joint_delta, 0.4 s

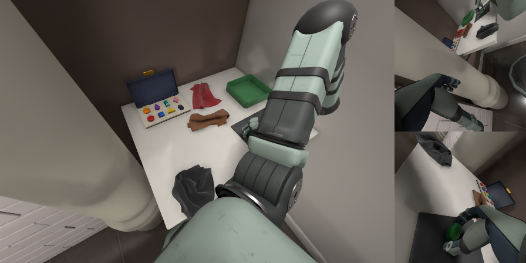R joints 154 44 -91 120 -65 -28 -102, 184 -472 22, 0 1 -100, 83 56 1, 47, tips 12 7 105, 20 68 106, 5 66 106, -8 34 55. L joints 102 107 121 137 82 -41 -100, 269 328 165, 1 0 -100, -58 82 -1, 81, tips 13 10 103, 18 -89 104, 3 -90 105, -11 -90 102. Torso joints 669. Base. Head -46 54. Camera 102 -52 553, 41 -42 -81, -72 -70 0

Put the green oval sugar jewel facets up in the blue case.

R500500500500500500500489t500503500i500491500m500490500r500500500 B500500500
